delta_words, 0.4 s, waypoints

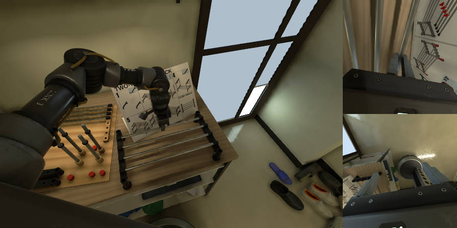R 482 312 155, 0 100 0, 34 0 -94, 110. L -46 633 453, 2 100 -4, -30 4 95, 11. Head 13 49. Camera 706, 0 76 65, 100 0 0

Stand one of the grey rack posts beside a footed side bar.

R right 0 L up 1 open 13
